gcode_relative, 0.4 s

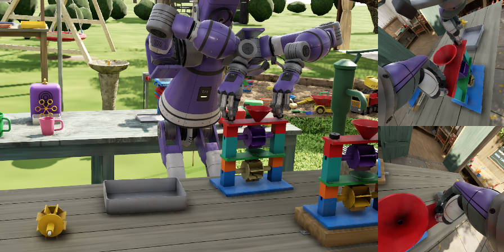R 522 -89 254, 0 0 -100, 64 -77 0, 19, tips 14 29 124, 24 63 125, 6 63 125, -10 40 63. L 517 90 256, 0 0 -100, -70 72 0, 24, tips 16 -26 125, 24 -63 126, 6 -66 125, -10 -40 65. Base. Camera 2098 -792 665, -91 32 -25, 32 95 4

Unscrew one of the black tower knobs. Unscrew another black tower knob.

T1 G91 G1 X-0.3 Y0.4 Z0.8 A0.0 B0.0 C0.0 S4.0
T1 M100 (index) -0.1 -1.3 0.9
T1 M100 (middle) -0.2 -1.5 -0.4
T1 M100 (ring) 0.0 1.1 -4.6
T2 G91 G1 X-1.1 Y0.1 Z-0.9 A0.0 B0.0 C0.0 S5.6
T2 M100 (thumb) 0.4 -12.0 -2.8
T2 M100 (index) -0.7 1.3 -1.5
T2 M100 (middle) 0.0 6.5 -2.1
T2 M100 (ring) 0.0 -0.1 -2.6
